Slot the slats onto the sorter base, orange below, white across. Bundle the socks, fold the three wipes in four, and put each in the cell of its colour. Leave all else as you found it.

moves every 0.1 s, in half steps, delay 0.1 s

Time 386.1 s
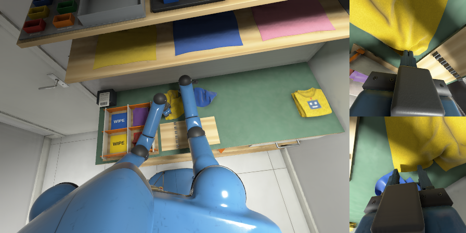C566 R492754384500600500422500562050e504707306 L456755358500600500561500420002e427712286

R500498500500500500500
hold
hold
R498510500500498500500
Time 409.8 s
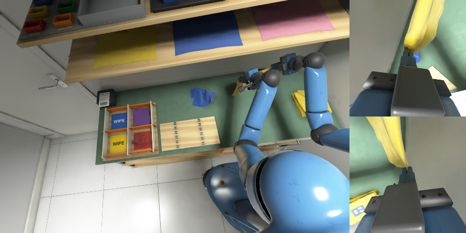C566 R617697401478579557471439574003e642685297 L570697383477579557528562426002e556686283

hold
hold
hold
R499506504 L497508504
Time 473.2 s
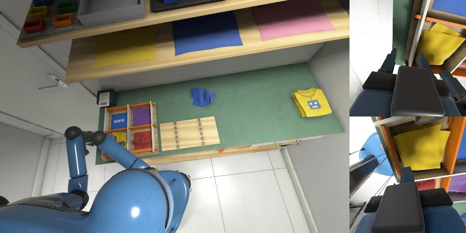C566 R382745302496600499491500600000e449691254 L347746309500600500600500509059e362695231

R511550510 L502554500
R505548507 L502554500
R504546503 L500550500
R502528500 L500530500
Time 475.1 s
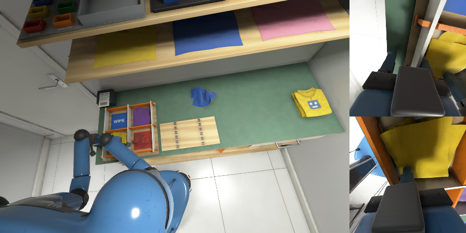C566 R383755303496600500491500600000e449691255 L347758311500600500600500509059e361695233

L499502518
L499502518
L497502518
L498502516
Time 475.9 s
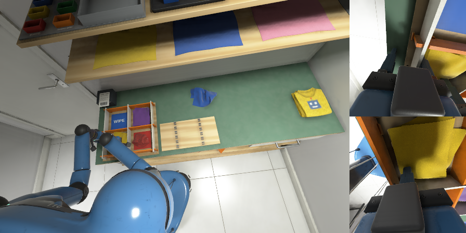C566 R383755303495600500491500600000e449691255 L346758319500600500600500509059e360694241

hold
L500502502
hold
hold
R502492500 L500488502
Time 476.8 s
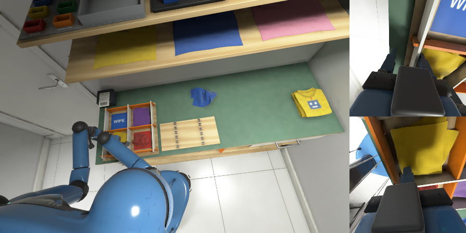C566 R383747303496600500491500600000e449691254 L346749320500600500600500509059e360694241

R514430514502498498510 L511424510500506500500
R531446535505496497509 L525440522502516502500
R548462556507496497515 L537458536504528503496
R557472565508496499500 L542468541506532501500
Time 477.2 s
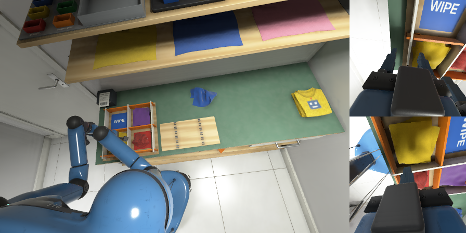C566 R390734310497600503489497599000e450691256 L352735325499600502600501497059e360693246

R559474566509494497522 L544470543506532501494
R559474564509494497500 L544470541506532503500
R557474563509496497518 L544472541506530503496
R552478558509496497500 L541474537506528501500
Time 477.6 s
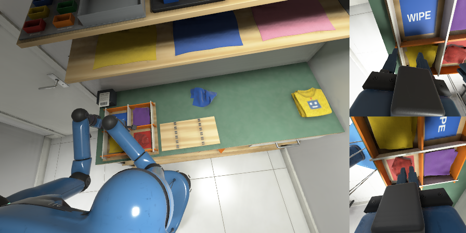C566 R404728326498600510484490598024e453691260 L363728335498600508595504470051e362692253

R545480551509496497513 L534476531506524501500
R533484537506498499500 L525482524504518501500
R522488526504498499500 L518490517502512500500
R512494514 L509494509
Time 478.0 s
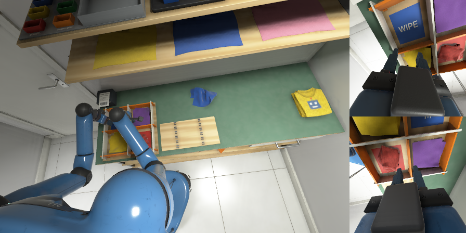C566 R411725334499599514482486597030e454690262 L368725340498599510591506459051e364690258

L504498503500502500500
hold
hold
hold
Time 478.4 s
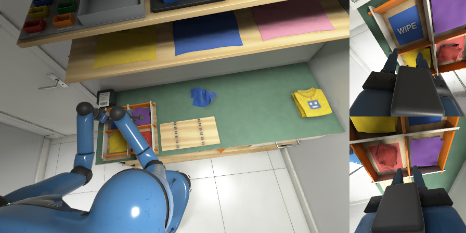C566 R411725334499599514482486597030e454690262 L368725340499599510591506459051e364690258

R493504493498500502503 L495502493500496500500
R484506487498502502508 L488506486500492500500
R475510480496502499500 L481510479498488498500
R467514475494504501515 L476514474496482497504
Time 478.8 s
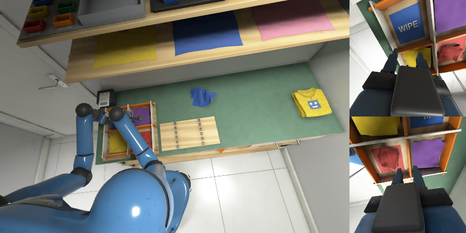C566 R408726332499599512483488598038e453690262 L366726337499600509593505464051e363691255

R460516470492504501500 L470518469494478499500
R456520467490504500507 L467520465494476499506
R454520467490504502500 L465520462494474499500
R455520465490504502507 L468520461494474499500
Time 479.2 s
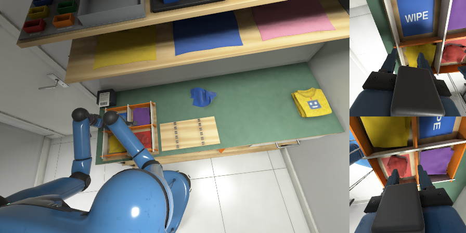C566 R399731325498600505486495599052e450690262 L358730330499600505598502481057e362692250

R455520465490504502500 L467520463494476497500
R455520465490506502505 L467522463496476497503
R456524469492506501500 L469526465496476499500
R461530474492502501500 L473532468496478499500
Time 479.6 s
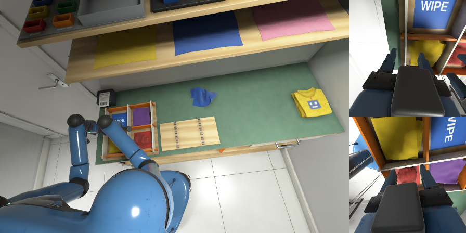C566 R389736317497600497490502599064e446688263 L351735322500600501600500500060e360694243

R472542482 L480542473496484499500
R485552492 L487550480498490500500
R492554497 L494556489500494500500
R496550499 L497558495
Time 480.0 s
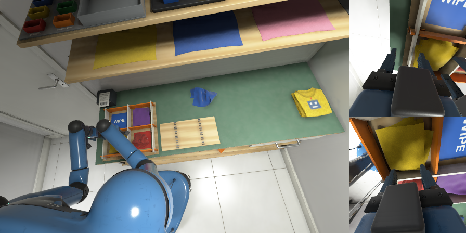C566 R384747315497600495490505599064e444688263 L348746317500600500600500509060e361694239

R498544500 L498552498
R500538500 L500544498
R500528500 L500534500
R500518500 L500522500
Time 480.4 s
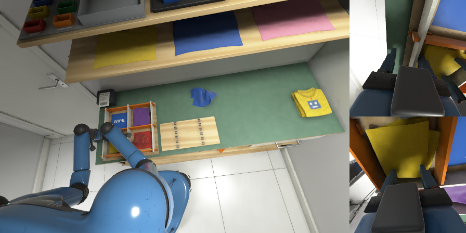C566 R384755315497600495490505599064e444688263 L348757317500600500600500509060e361694238

R500508500 L500510500
hold
hold
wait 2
R500502500
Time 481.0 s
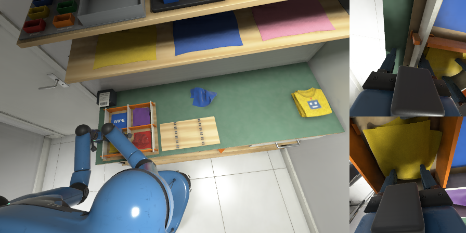C566 R384756315497600495490504599064e444688263 L348758317500600500600500509060e361694238

R500504498
R500506498
R500506500
R500506500
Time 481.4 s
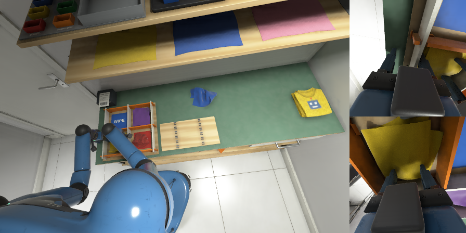C566 R384757315497600496490504599064e444688263 L348758317500600500600500509060e361694238

hold
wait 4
R502506498 L500502500
L500504500
L500506500
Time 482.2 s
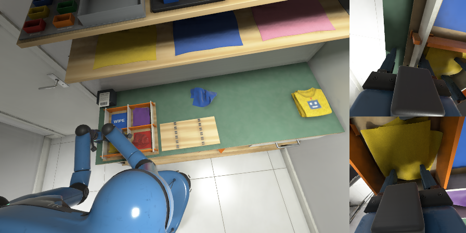C566 R384757315497600496490504599064e444688263 L348758317500600500600500509060e361694238

L500506500
hold
L499504504
L499504508
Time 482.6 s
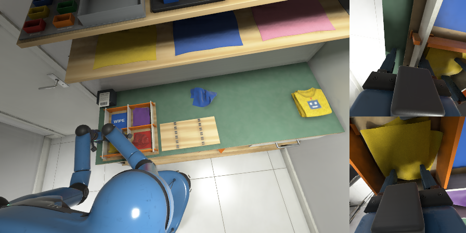C566 R384757315497600496490504599064e444688263 L348758317501600500600499509060e361694239

L500504512
L500504514
L500504516
L498504514
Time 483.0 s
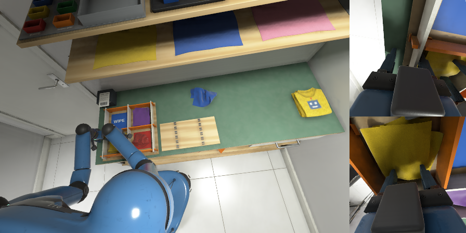C566 R384757315497600496490504599064e444688263 L348758319501600500600499509060e360694241

L498504514
R500508498 L498504514
L500504514
R502506500 L500504516
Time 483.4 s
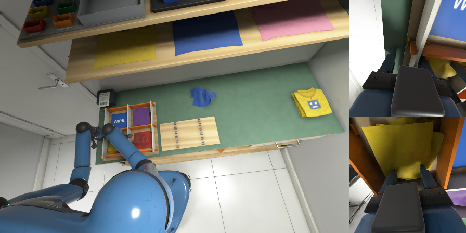C566 R384757314497600496490503599064e444688263 L348758322501600500600499509060e360694244

L498504512
hold
hold
R502508498 L500502502
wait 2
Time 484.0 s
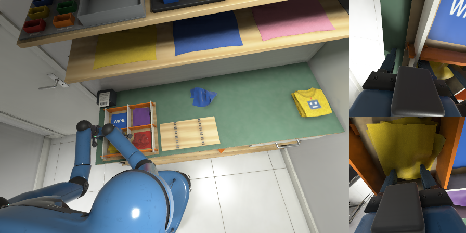C566 R384757315497600496490503599064e444688263 L348758324500600500600500509060e360693245

L498504502
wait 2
R502494500 L500490502
R502478498 L500474502
R500458500 L500456502
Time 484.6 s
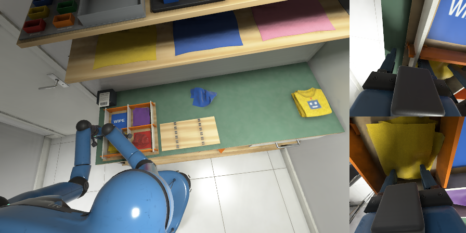C566 R384755314497600496490504599064e444688263 L348756324500600500600500509060e360693245

R500440500 L500440500
R506428503 L504428501
R513426508500500500496 L511424506500504502497
R531440525504498499500 L522438517504516503500
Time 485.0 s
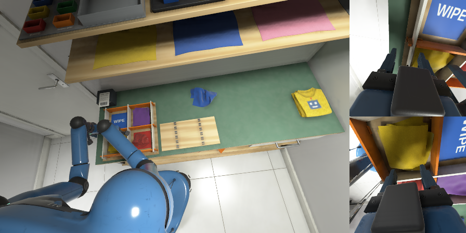C566 R386738316496600496490503599064e445688263 L349739325499600501600501506060e360693246

R548460542510496498492 L532458527506526503500
R559470551512496498500 L540468532504530503496
R563472552510494498497 L543470535506532503496
R565472552510494498500 L543470535506534501500
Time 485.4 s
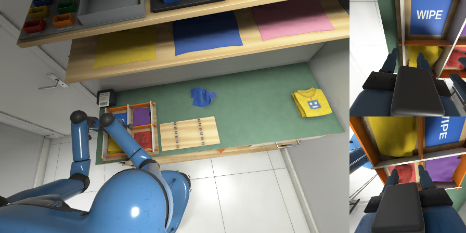C566 R397732326498600504487496599053e449689264 L357732331498600505599503486053e361692251

R563474552512496498497 L542470533506532501500
R556476547510496498500 L538474530506528503500
R547478539508496499500 L534478527506524503497
R536482532508498499500 L525482520504518501500
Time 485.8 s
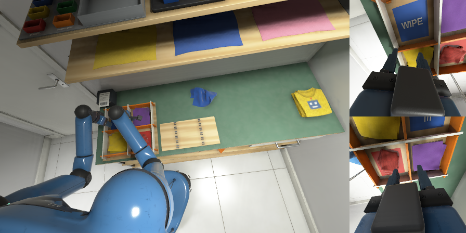C566 R410727336498599511483489598050e453689265 L366726338497600509593506465050e363691256

R525490522506498499500 L516488513502514500500
R513496510 L509494507
R504498503
R500498500
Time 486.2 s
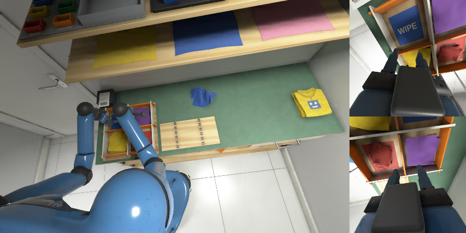C566 R413725339498599514482486597050e454689265 L368725340498599510591506459050e364690258

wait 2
R505498507500496500500 L505498505500504500500
R510494516500492498500 L513496510500510500500
R516490527500488498500 L522494515498516500500
R521488536500482498500 L529494523496522501500
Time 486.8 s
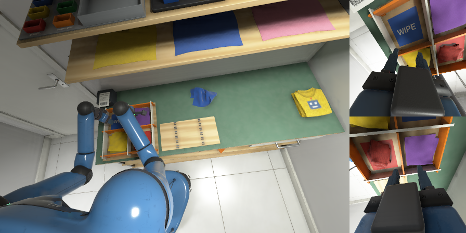C566 R415724343498599514477486596050e453689268 L370724342499600510588506453050e365689260

R526486544501478496500 L534492527496528501500
R529484549501476496500 L538490530496530501500
R529482551501476496500 L540490530496530501500
R531482551501476496500 L540490530498530502500
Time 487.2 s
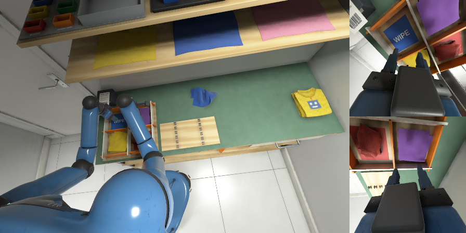C566 R420721352499599514461487591050e453686275 L377723348499600507577505436050e368685269

R531482551501476496500 L538490530498532500500
R529482551501476496500 L540490530496532499500
R529482551500476498500 L540490530496530501500
R531482551502474498500 L540490530498530502500
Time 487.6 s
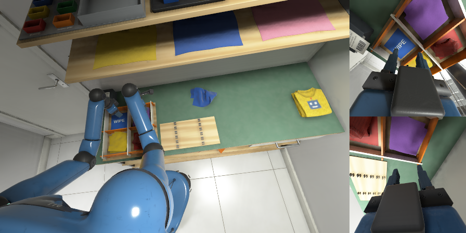C566 R427717363499599513445488582050e454681285 L386721355500600504559503420050e372680277

R531482551503474496500 L538490530498532502500
R529482549501476496500 L538488530496532501500
R526482544501480496500 L534490527496528499500
R523486538501482496500 L529492523498522500500
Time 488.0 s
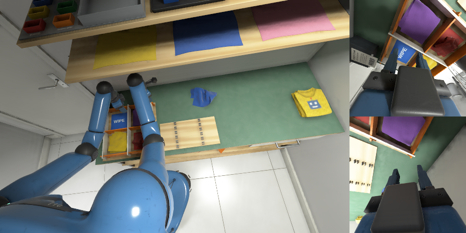C566 R434713376498599513429490569050e455675293 L396719362500600501536501407050e376674285

R518490529500486498500 L522494517500516500500
R511492520502490500500 L514496512500512500500
R505494509 L507496505
L504498501500502500500
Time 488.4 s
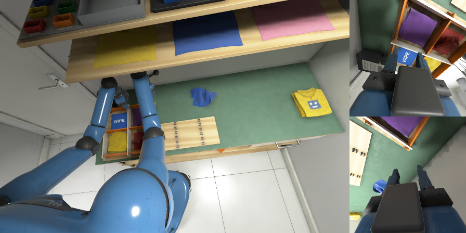C566 R437712380498599514423490563050e456673297 L399718365499600500527501404050e379671289

R500498500500500498500 L500498498
hold
hold
L500500500
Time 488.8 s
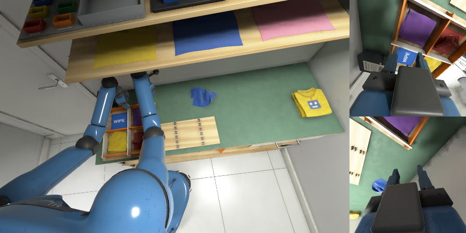C566 R437712381499599514423490563050e456673297 L399718365499600500527501404050e379671289

B500496500
B500489500
B500482500
B500474500
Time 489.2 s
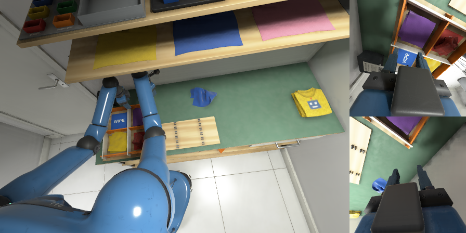C566 R442711381499599514423491563050e460673297 L404718365500600500527500404050e383671289

B500467500
B500460500
B500455500
B500450500
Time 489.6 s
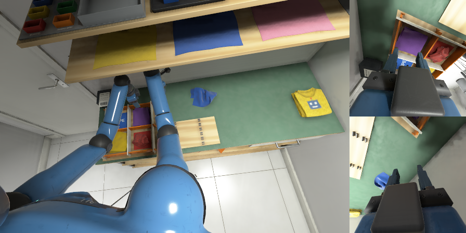C566 R458712383499599514423490563050e477673299 L420718367500600500527500404050e400671291

B500446500
B500443500
B500440500
B500439500
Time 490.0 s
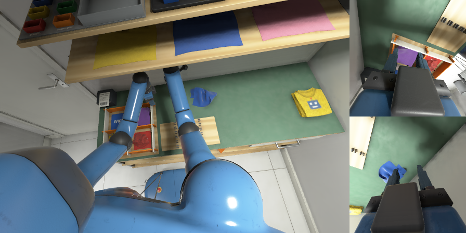C566 R483712385499599514423490563050e502673301 L446718369499600500527501404050e425671293

B500438500
B500438500
B500440500
B500443500
